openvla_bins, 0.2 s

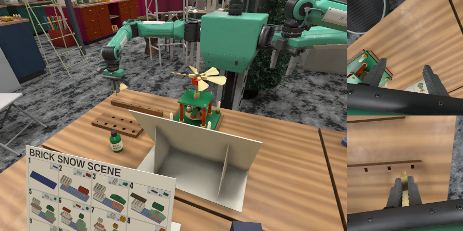R -327 -145 1108, 0 85 52, -95 -16 26, 11. L 418 -185 755, 2 82 57, 36 53 -77, 70. Base. Camera 606, -3 -82 -57

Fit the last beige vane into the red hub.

158 120 101 128 87 98 0 128 128 128 128 128 128 163 128 128 128
